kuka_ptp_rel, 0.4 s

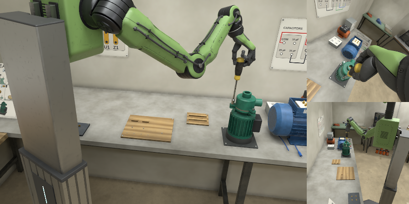R joints 44 26 84 -106 45, 608 -398 385, -1 13 -99, 53 -84 -12, 23, tips 15 27 124, 24 65 125, 6 67 124, -10 40 59. Torso joints 924. Base. Camera -530 -760 767, 72 52 -46, 60 -80 2

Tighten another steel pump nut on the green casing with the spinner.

PTP_REL {A1 -13.29, A2 3.06, A3 15.40, A4 8.70, A5 38.64}
GRIP(8.3)
SET_thumb({thumb_x -0.9, thumb_y 0.5, thumb_z 0.0})
SET_index({index_x 0.2, index_y 1.0, index_z 0.6})
SET_ring({ring_x 0.0, ring_y 1.8, ring_z -3.2})
